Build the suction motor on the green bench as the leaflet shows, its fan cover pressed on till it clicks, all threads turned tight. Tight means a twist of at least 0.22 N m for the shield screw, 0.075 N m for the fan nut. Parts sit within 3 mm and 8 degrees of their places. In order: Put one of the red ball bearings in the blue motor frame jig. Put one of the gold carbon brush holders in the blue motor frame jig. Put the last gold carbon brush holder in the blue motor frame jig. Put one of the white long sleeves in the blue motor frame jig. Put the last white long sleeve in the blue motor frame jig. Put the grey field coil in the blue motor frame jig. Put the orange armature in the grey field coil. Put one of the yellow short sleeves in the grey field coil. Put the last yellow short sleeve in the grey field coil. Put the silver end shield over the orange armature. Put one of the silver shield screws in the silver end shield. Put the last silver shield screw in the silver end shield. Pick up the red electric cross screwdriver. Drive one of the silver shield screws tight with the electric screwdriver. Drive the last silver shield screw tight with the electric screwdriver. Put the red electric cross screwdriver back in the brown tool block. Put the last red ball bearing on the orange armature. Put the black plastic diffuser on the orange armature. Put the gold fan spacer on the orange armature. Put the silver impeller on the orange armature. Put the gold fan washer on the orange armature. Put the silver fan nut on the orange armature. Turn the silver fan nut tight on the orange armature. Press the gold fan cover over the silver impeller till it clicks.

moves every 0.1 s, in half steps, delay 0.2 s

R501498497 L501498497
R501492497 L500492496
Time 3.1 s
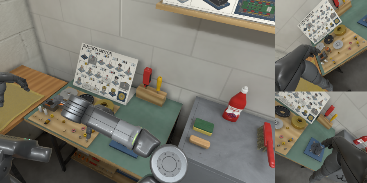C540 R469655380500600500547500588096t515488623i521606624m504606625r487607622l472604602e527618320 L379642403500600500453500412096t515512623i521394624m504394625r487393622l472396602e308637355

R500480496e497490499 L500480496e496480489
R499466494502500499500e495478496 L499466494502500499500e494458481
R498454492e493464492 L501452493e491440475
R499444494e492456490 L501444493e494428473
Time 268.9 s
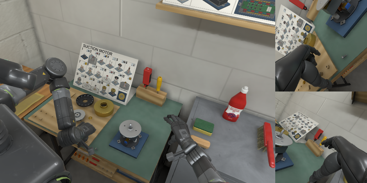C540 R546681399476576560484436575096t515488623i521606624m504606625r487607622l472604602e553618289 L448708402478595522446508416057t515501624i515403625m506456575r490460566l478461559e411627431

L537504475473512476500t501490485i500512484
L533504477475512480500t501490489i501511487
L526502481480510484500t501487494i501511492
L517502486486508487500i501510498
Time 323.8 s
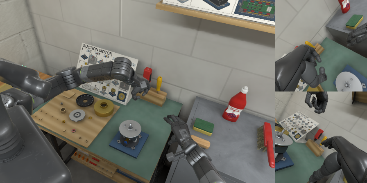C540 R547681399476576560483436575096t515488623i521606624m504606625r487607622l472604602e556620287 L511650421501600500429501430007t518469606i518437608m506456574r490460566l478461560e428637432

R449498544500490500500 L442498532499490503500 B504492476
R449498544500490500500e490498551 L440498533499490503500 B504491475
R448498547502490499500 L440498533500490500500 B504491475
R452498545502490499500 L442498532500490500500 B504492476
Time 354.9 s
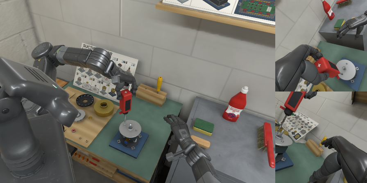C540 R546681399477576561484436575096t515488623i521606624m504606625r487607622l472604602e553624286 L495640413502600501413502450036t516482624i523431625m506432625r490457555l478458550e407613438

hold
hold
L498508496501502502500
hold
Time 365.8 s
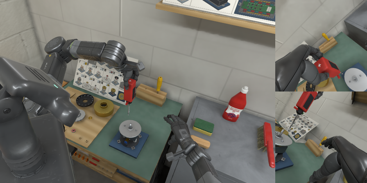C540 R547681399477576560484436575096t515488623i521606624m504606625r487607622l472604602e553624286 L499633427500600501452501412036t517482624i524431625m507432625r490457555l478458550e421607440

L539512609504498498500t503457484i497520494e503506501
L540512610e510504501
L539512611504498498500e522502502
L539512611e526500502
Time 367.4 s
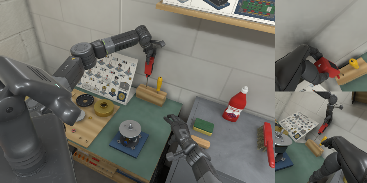C540 R546681399477576560484436575096t515488623i521606624m504606625r487607622l472604602e553623285 L525647501500600503455502411036t517482624i523431625m507432625r490457555l478458550e445611439

hold
hold
hold
hold
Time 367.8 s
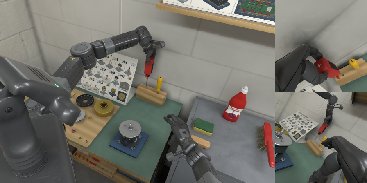C540 R547681399477576560484436575096t515488623i521606624m504606625r487607622l472604602e553623285 L525647501500600503456503410036t515482624i523431625m507432625r490457555l478458550e446611439

hold
L497492495
hold
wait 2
L496502497499500498500
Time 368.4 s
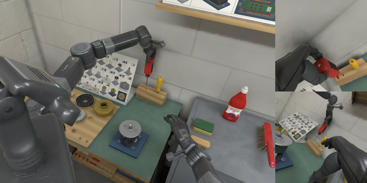C540 R546681399477576560484436575096t515488623i521606624m504606625r487607622l472604602e553624285 L525647501500600503456503410036t515482624i523431625m507432625r490457555l478458550e445611439

L495512498497500499500
L495526498497500499500e496506502
L499536498
L500540496
L500542496
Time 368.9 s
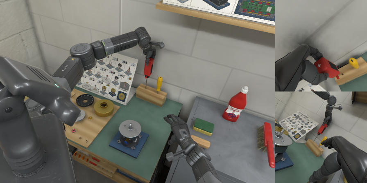C540 R546681399477576560484436575096t515488623i521606624m504606625r487607622l472604602e553623285 L525650501501600502456502410036t515482624i523431625m507432625r490457555l478458550e445612439

L498542496
L498540496
L498534496
L498528496
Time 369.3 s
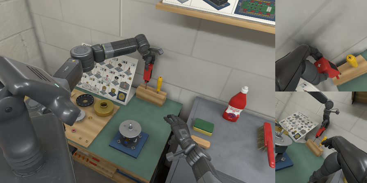C540 R547681399477576560484436575096t515488623i521606624m504606625r487607622l472604602e553623285 L525660501501600502456502410036t515482624i523431625m507432625r490457555l478458550e444615439

L498514496
Lt504458484
hold
hold
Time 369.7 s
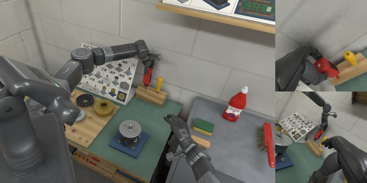C540 R546681399477576560484436575096t515488623i521606624m504606625r487607622l472604602e553623285 L525666501501600502456502410036t515482624i523431625m507432625r490457555l478458550e444618439

L498496496t502477495i499510498m499511496
Lt499500500i500501500m500501500
Lt500501500i500499500m500499500
Lt500501500i500499500m500499500
Lt500501500i500498500m500498500
L500496496i500497500m500498500
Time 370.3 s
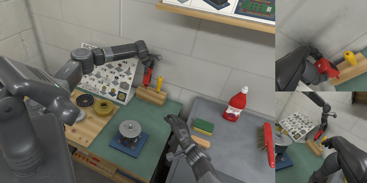C540 R547681399477576560484436575096t515488623i521606624m504606625r487607622l472604602e553623285 L525666501501600502456502410039t514484625i523430626m507431626r490457555l478458550e444618440

Lt500505500i500492500m500491500r500501504l500501503
Lt500508500i500487500m500487500
Lm500488500r500502507l501502506
Lt500503500m500490500r500501504l501501503
Lm500490499r500500502
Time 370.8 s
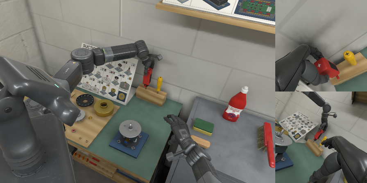C540 R546681399477576560484436575096t515488623i521606624m504606625r487607622l472604602e553623285 L525666501501600502456502410052t514489625i523421626m507423626r490458558l478459553e444618439

Lm499490499r500500502l500500502
Lm499490499
Lm499489499
Lm500489499r500500502l500500502
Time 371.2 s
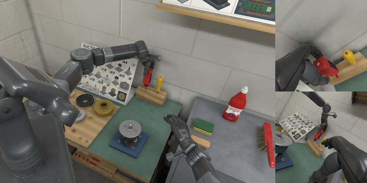C540 R546681399477576560484436575096t515488623i521606624m504606625r487607622l472604602e553624285 L525667500501600502456502410060t514492625i523415626m506419625r490459562l478460556e443618439

Lm500489499
Lm500489499
L500490504m500488499r500501501l501500501
L500480504
L500466504m500488498
L501438506m500488498
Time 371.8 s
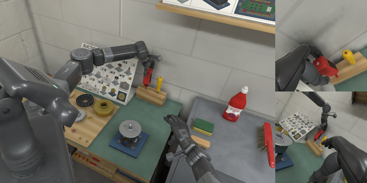C540 R546681399477576560484436575096t515488623i521606624m504606625r487607622l472604602e553624286 L525667500500600502456502410061t514492625i523415626m506417626r490460566l479461560e443618440

L496418502
L479422482500506500500m501486498e468470504
L454440459500510500500e432480510
L433468436498512501500m500497500e404494507
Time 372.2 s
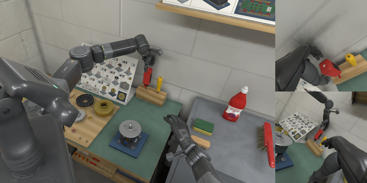C540 R546681399477576560484436575096t515488623i521606624m504606625r487607622l472604602e553624286 L524656499501600502456502410063t514492625i523415626m506413625r490460566l479461560e443615439

L421484423498512501500m500508502e395502503
L417494416498514501500m500510502
L419496415498514501500m500508501
L420498416498514501500
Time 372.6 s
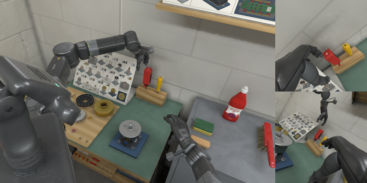C540 R546681399477576560484436575096t515488623i521606624m504606625r487607622l472604602e553624285 L511651488501600502449502414065t514492625i523415626m507409625r490460566l479461560e426613441

L421496418496516502500
L420496416496516502500
L420496416498514501500
L420496416498514501500
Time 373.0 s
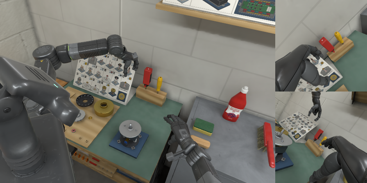C540 R546681399477576560484436575096t515488623i521606624m504606625r487607622l472604602e553624285 L496650472501600501440502420063t514492625i523415626m507414625r490460566l479461560e406616438

L421496418496514502500
L426496424496514502500e426522456
L436498433498512501500e436524458
L452498451498508501500e455524468
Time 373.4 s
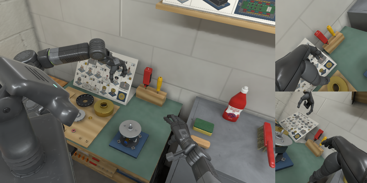C540 R546681399477576560484436575096t515488623i521606624m504606625r487607622l472604602e553624285 L480650456501600501433501426063t514492625i523415626m507414625r490460566l479461560e388620431

L471498468498506501500e471512480
L486498483e487506489
hold
hold
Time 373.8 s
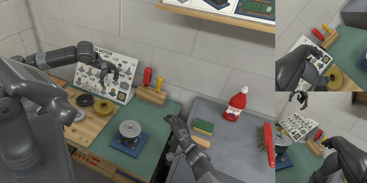C540 R546681399477576560484436575096t515488623i521606624m504606625r487607622l472604602e553623286 L471650447501600500429501429063t514492625i523415626m507414625r490460566l479461560e379624425

hold
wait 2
L502498499
hold
hold
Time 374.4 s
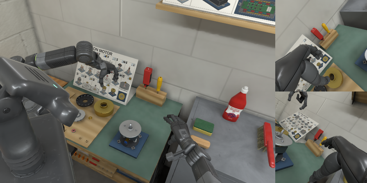C540 R546681399477576560484436575096t515488623i521606624m504606625r487607622l472604602e553624286 L471650447500600500429500430063t514492625i523415626m507414625r490460566l479461560e378624424

L499498498
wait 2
L501498497
R503498496 L504498495 B500500501
R505498493 L509498495 B500501503
R509498488500502500500 L512498493500502500500 B499502504
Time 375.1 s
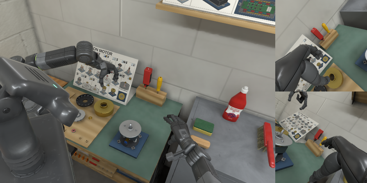C540 R546681399477576560484436575096t515488623i521606624m504606625r487607622l472604602e553624286 L471650447500600500429500430063t514492625i523415626m507414625r490460566l479461560e378624424

R512498484500504500500 L517498493500504500500 B499502506
R515498482500504500500 L520498491500504500500 B499502508
R518498479500504500500 L527496487500504500500 B498503510
R522498474500504500500 L532498487500504500500 B498504512
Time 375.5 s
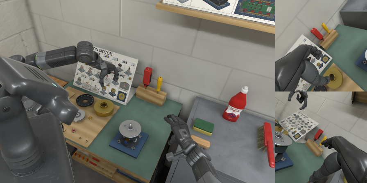C540 R547681399477576560484436575096t515488623i521606624m504606625r487607622l472604602e553623285 L471650447500600500429500430063t514492625i523415626m507414625r490460566l479461560e378623425

R525496470500506500500 L536498487500506500500 B498505514
R528498468500506500500 L540498485500506500500 B498505515
R532498466500508500500 L543498483500508500500 B497505516
R534498463500508500500 L547498481502508499500 B497505518
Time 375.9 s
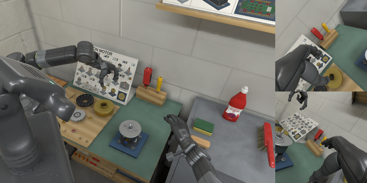C540 R546681399477576560484436575096t515488623i521606624m504606625r487607622l472604602e554623286 L471650447500600500429500430063t514492625i523415626m507414625r490460566l479461560e377622428

R536498457500508500500 L550496479502508499500 B497506519
R538498456500508500500 L555496479500508500500 B496507520
R539498455500508500500 L557498480500510500500 B496507521
R541498454500510500500 L559498479500510500500 B496507523
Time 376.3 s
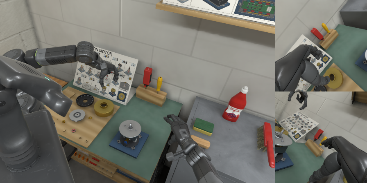C540 R547681399477576560484436575096t515488623i521606624m504606625r487607622l472604602e555623285 L471650447500600500429500430063t514492625i523415626m507414625r490460566l479461560e377619430

R542498452500510500500 L558498477502510499500 B496507523
R544498451500510500500 L562496475502510499500 B496508523
R545496450500510500500 L563496474500510500500 B496508524
R545498450500510500500 L564496476500510500500 B496508525
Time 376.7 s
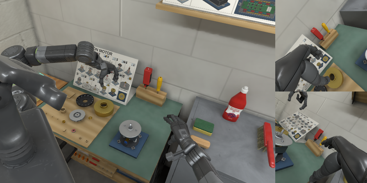C540 R546681399477576560484436575096t515488623i521606624m504606625r487607622l472604602e556623285 L471650447500600500429500430063t514492625i523415626m507414625r490460566l479461560e376617433

R545498450500510500500 L564498476500510500500e559484520 B496507525
R546498447500510500500 L564498476500510500500e556480519 B496507524
R546498447500510500500 L566496475500510500500 B496508524
R544498448500510500500 L564496476501510497500 B496508524
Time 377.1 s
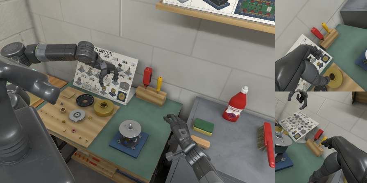C540 R546681399477576560484436575096t515488623i521606624m504606625r487607622l472604602e557622286 L471651447499600500429500430063t514492625i523415626m507414625r490460566l479461560e375614435

R542498452500510500500 L563498477501510497500 B496508524
R544498451500510500500 L560498476500510500500 B496507524
R545498453500510500500 L560496476500510500500 B496507523
R541498454500508500500 L558498477502510499500 B496507522
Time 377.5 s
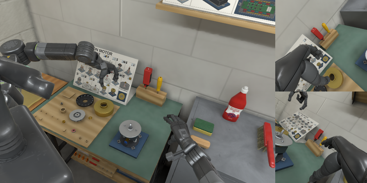C540 R546681399477576560484436575096t515488623i521606624m504606625r487607622l472604602e557622286 L471650447500600500429500429063t514492625i523415626m507414625r490460566l479461560e375611436

R538498456500508500500 L555498479502510499500 B497507520
R537498459500508500500e502494467 L551498481500508500500 B497506520
R536498462500508500500e501492465 L550498484499508498500 B497506519
R533498464500508500500e501494470 L548498483500508500500 B497506518
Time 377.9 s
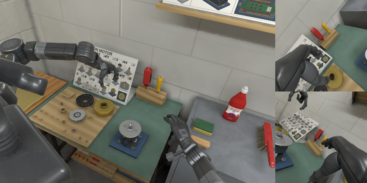C540 R546681399477576560483436575096t515488623i521606624m504606625r487607622l472604602e556621287 L471650447500600500429500430063t514492625i523415626m507414625r490460566l479461560e375610436

R529496466500508500500 L541496484502506499500 B497505516
R525498470500506500500 L537496484500506500500 B498504514
R523498471500504500500 L533498486500506500500e531492503 B498504513
R521500477500504500500 L528500489e529492502 B498504511
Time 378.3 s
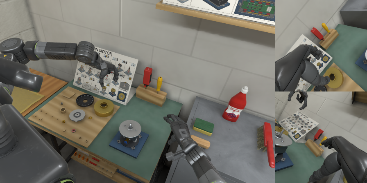C540 R546681399477576560484436575096t515488623i521606624m504606625r487607622l472604602e555620287 L471650447500600500429500429063t514492625i523415626m507414625r490460566l479461560e375609436

R517498481500504500500 L523498492502504499500e522496502 B498503510
R514498483500504500500 L518496492e517498502 B499502507
R510496485 L514496492 B499502506
R507496492 L511496494499502498500 B500502504
